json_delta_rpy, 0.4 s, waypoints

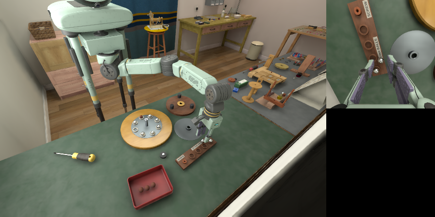R 842 188 68, 0 0 -100, -98 20 0, 34. Base. Camera 1083 -218 619, -61 43 -67, 56 83 2

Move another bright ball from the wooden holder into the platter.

{"arm": {"position": {"x": -0.7, "y": 5.2, "z": -4.9}, "rotation": {"roll": 0.2, "pitch": 0.0, "yaw": 0.0}}, "base": {"forward": 0.1, "left": 0.0, "turn_left": 0.0}}
